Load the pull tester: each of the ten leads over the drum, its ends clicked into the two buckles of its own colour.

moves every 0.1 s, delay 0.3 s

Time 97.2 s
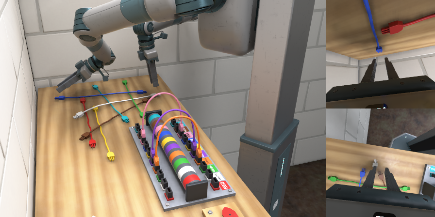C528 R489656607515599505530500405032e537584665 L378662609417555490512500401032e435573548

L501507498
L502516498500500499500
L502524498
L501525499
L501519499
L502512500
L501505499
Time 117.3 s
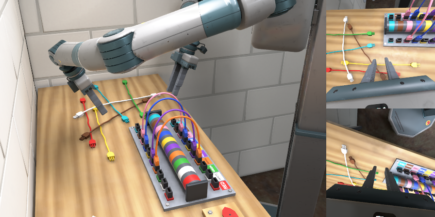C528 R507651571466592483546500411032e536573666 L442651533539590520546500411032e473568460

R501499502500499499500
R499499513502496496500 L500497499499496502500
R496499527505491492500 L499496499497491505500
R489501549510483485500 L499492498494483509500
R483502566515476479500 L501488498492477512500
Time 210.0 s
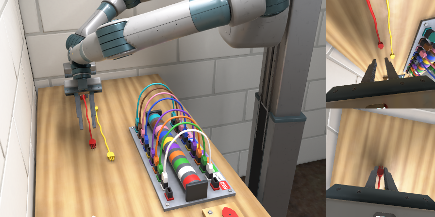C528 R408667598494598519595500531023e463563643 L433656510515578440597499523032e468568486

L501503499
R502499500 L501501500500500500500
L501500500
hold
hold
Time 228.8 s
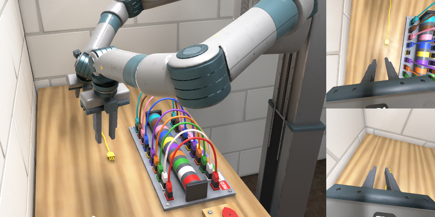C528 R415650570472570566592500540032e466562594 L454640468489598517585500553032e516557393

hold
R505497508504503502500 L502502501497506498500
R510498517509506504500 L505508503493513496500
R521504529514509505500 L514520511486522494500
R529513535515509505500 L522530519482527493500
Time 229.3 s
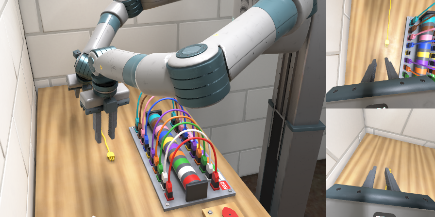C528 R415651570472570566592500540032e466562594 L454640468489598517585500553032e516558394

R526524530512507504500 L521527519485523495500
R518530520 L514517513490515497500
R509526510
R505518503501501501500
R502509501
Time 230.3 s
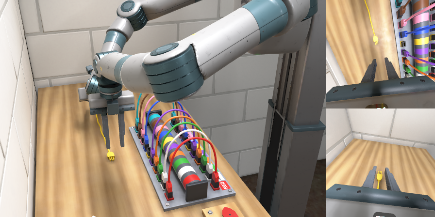C528 R424661582476555580596501529032e470574591 L461650473500600499597500523032e505560405

R502508501500502500500
R502517502500503500500
R502525502
R501525502500502500500
R501520502
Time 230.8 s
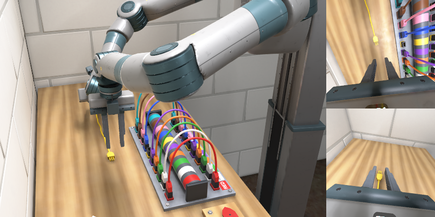C528 R424663582477555580596500528032e470575590 L461650474500600499597500523032e505560405

R501513501500500500500
hold
hold
R501500501
hold
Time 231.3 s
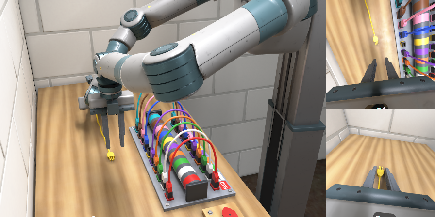C528 R424671582479555581597500525032e473582586 L461650474500600499597500523032e505560405

hold
R501499501500500500468 L501498502
hold
L500498503
R501499501499500500500 L500498504
R501496501494500499500e495490511 L500500504497499499500
R501494501487500497500e491480527 L499502505493499498500
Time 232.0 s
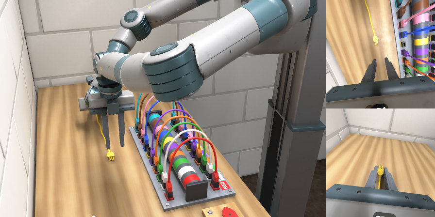C528 R424672582479555581597500526023e474582586 L461650474500600499597500523032e505560405

R502491500475500494500e488469554 L497504511486498497500
R503490497465501491500e491465573 L493504520478498495500
R503489494458501490500 L490505528471497493500
R503489490455501489500 L488505534466496492500
R503490488456500489500 L488508535463496491500
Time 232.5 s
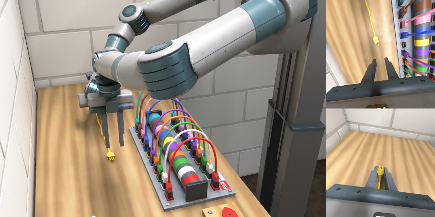C528 R424671582480564574596500526023e471577593 L460651475502600493597500524032e501561410

R503491486460500491500 L489512533464496491500e470520627
R503492488469500493500 L493518526471497493500e485524608
R503494491478500495500 L495521518480498495500
L498519509488499498500
R501497495494500499500 L500515502
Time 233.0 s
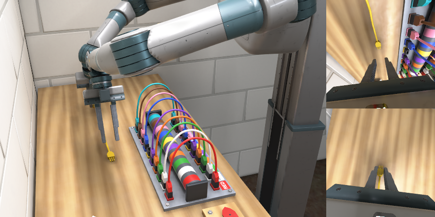C528 R425668579493596527597499526023e473568625 L455655487516586452596499529032e482565450

hold
R501499499
hold
hold
hold
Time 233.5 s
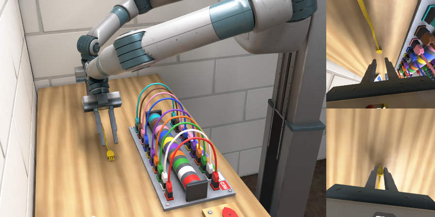C528 R425666576498600508597500526023e476568634 L453661492521575437595500532032e482572471

hold
hold
hold
R501498497 L501499497
hold
hold
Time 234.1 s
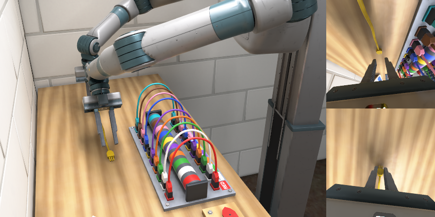C528 R425666577498600508597500526023e476568634 L453662492520575437595500531032e482572471

hold
hold
R502499499 L501508500501498500500
L500517500502497500500
L500524500
L501525500
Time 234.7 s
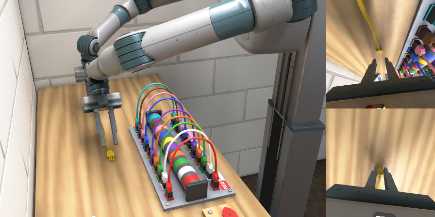C528 R425666576498600508597500526023e476568634 L453662492520575437595500531032e482572471

L501519500
L502513500501500501500
hold
hold
hold
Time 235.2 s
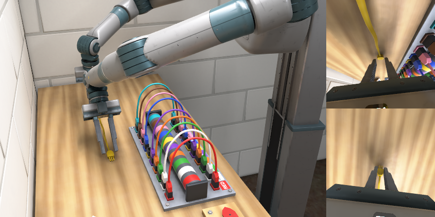C528 R425666576498600508597500526023e476568634 L453670492522576439594499534032e483577474

hold
hold
hold
hold
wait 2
R501498499 L501499500500500500468
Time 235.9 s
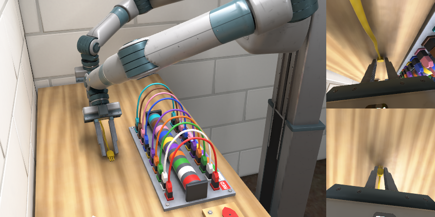C528 R426666576498600508597500526023e476568634 L453672492522576439594500534032e484578474

R501497499
R501496499
R501495499 L502497499
R501490498499500500500 L502487499502500501500
R501483495497499499500 L501475500506499502500
R500470487492497498500 L501460501515497505500e491467451
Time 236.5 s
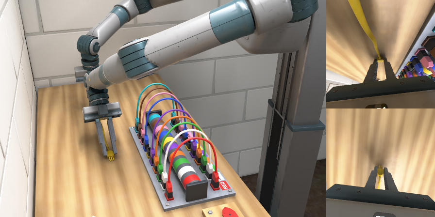C528 R425666576498600508597500526023e476568634 L453672492522576439594500534023e484578474

R499458480488495497500 L502449503523495508500e494458430
R498450473484493495500 L503441504531494511500
R498445468481492494500 L503438505537493514500
R498444466479490493500e498486503 L505437509541492516500
R498444467478488492500 L507438514542490518500
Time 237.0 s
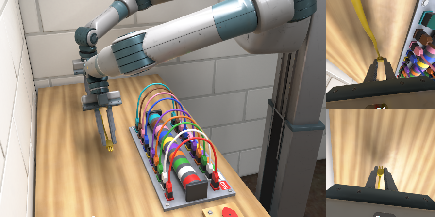C528 R425656572500600499596500529023e476565636 L453659493517586453593501536023e482570461

R500445473479486491500 L511439524541488519500
R503446481480483490500 L516441535539485520500
R506448493482479490500 L522445550535482520500
R509453504485476491500 L529451563531479519500
R512460511488475492500 L532458570525478518500
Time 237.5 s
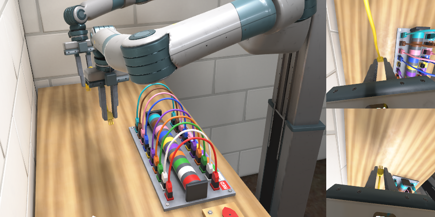C528 R424635560514595473590500544023e475559638 L455636498495600505588501548023e492558422

R515466514491475493500 L532465570520478516500
R516473512493478494500e493490488 L529472562515480513500
R515479507496482495500 L523478549511483510500
R513485503498486497500 L517485534508487507500
R511491499499491498500 L511490520505491504500
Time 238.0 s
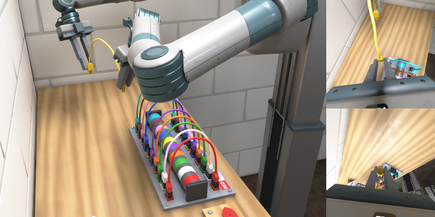C528 R428618562535586464571500570023e474556636 L465618523464587533570501572023e499565415

R508495498 L507495510
Le497499506
R503498499500499500500
hold
L501499500
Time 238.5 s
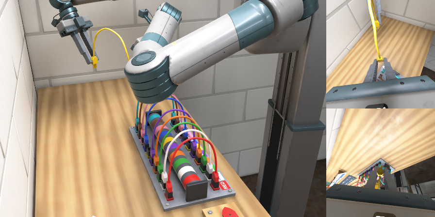C528 R432613563544584468559500581023e472554634 L470613534452581534558500582023e493573428

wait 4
R502500500
hold
hold
R501499500
hold
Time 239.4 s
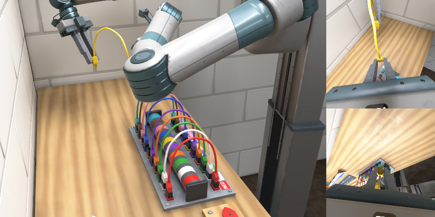C528 R432613563544584468559500581023e472554634 L470613535452581534558500582023e493572429

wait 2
B498498506
B494494517
B490490529
B487486540
B484483550
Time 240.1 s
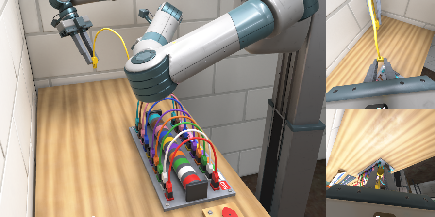C528 R432613562545584468558500582023e472554634 L470613534452581534557500582023e493572429

B481479559
B478477566
B477474573
B476473577
B475471580
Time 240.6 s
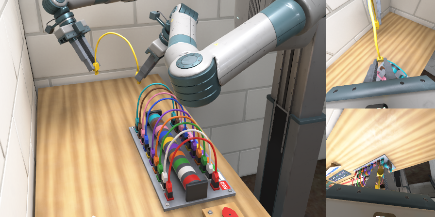C528 R437613543549584477543500590023e465554622 L480613522447581525542500591023e517572423

B474471581
B475472580
B476473577
L501499500 B477474573
B479477567
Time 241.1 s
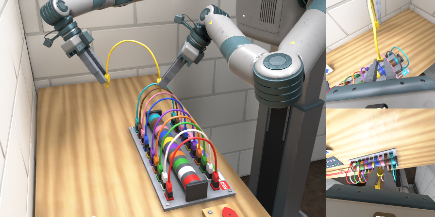C528 R452613514554584492515500599023e456554599 L499613507442581509514500599023e563572422

B482480559
B484483550
B487486540
B490490529
B494494518
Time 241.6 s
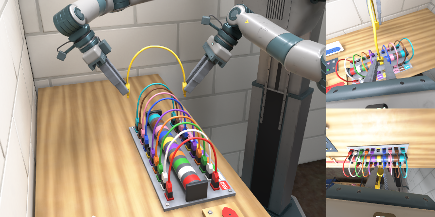C528 R471613494554584505491500600023e454554576 L518613498441581494490500599023e602572432

hold
hold
hold
hold
hold
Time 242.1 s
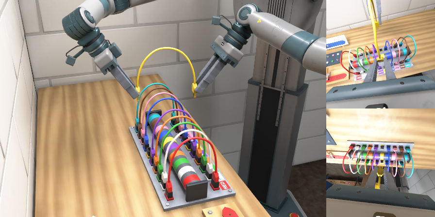C528 R477613489554584509483500599023e455554567 L524613497442581490482500598023e616572439

R512499503500496500500 L500499507499496501500
R520505503500492500500 L498505511499493501500
R525526503500490499500 L496527514499491502500
R522551503500490499500 L495551513499491502500
R515571502500493498500e516537485 L496571510499493503500e507552522
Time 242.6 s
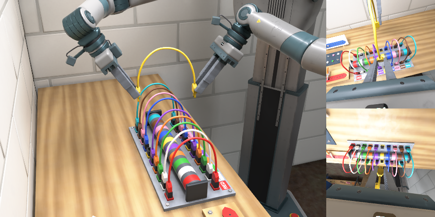C528 R479613489554584510481500598023e455554568 L524613497442581489480500598023e615572439

R508580501e518540485 L497578506e518550519
R503577501e518538486 L500576504e523543516
R502570501e519535487 L502569502e523536514
R501555501e517528488 L502556502e518527510
R501541501e514521489 L502542501
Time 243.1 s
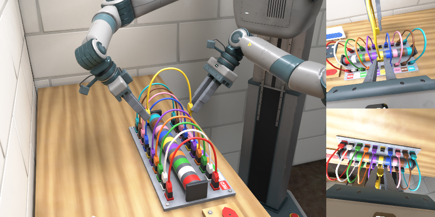C528 R485636490554582516471500596023e459564563 L522636501441579482471500596023e613588447

R501526501e510513491 L502527500
R501516501 L501516500
R501507501
L501502501
hold
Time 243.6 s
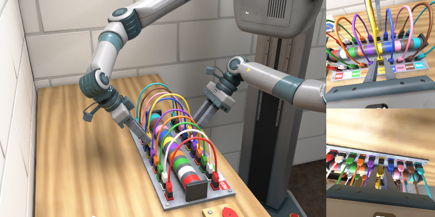C528 R485656490554583516471500596023e465575560 L522655502441579481471500596023e619599452

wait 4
R501500500 L500501500501500499500
R501502500500500501500 L500503499
R501505500 L500505499501500499500
R501507500 L501507499
R502508501 L501508500
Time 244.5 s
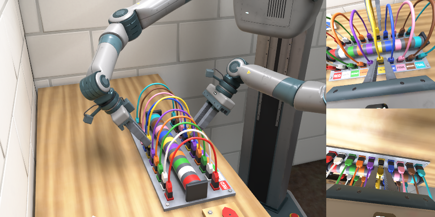C528 R485657490554583516471501596023e466576560 L522657502441579482471500596023e620600453

R502508501 L501508501
R502506501 L501506501
hold
hold
hold
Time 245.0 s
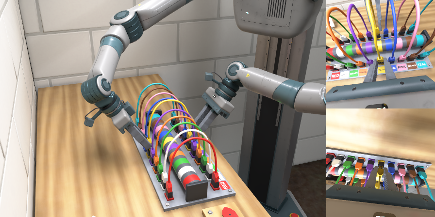C528 R485660490553583516471500596023e467577559 L522660501442579482471500596023e620601453

R500504500 L501505500
R500508500 L501509500
R500512501 L501513500
R500513501500500501500 L501514500
R500511501
R500509501
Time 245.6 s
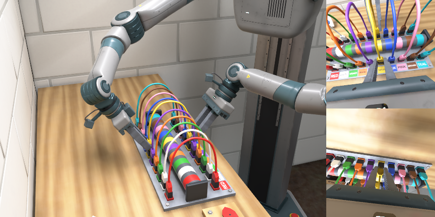C528 R485661490554583516471500596023e468578558 L522661501442579482471500596023e621601453

R500504501 L501504500
R500498501 L501499500
R500497501 L501498500
hold
hold
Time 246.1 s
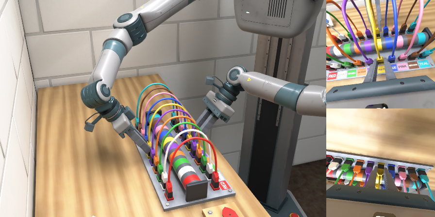C528 R485664490554583516471500596023e469580557 L522663501441579482471500596023e622603454

hold
R500497501500500501510 L501498500500500500510
R500497501500500501509 L501498500500500500509
L501499501
R501499501500500500500
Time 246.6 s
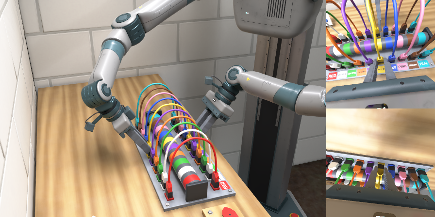C528 R485664490553583516471500596023e468580558 L522663501442579483471499596023e621603454

R498496500 L505497502
R491492497 L512492504e501496496
R481485494 L522485506499500500500
R471478492 L531478509
R469475491 L534476510
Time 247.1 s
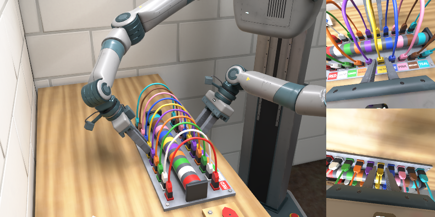C528 R485663490553583516471500596032e468579558 L522663501442580483471499596032e621602454

R472477493 L531479509
R480483495 L523484507
R487489497 L515490505
hold
L504497502
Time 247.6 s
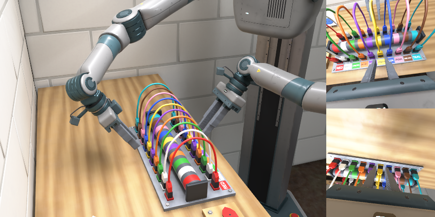C528 R474656487553583516471500596032e470574552 L532655504442579482471500596032e626601452

hold
L502499501
hold
hold
hold
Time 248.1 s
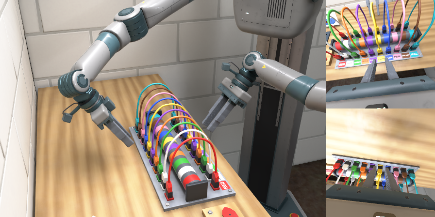C528 R471653485553583516471500596032e472573548 L536653506442579482471500596032e627602451

hold
hold
hold
hold
hold
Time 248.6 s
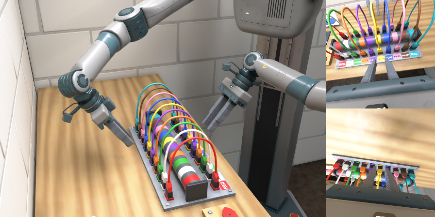C528 R471653485553583516471500596032e472573548 L536653506442579482471500596032e627602451

hold
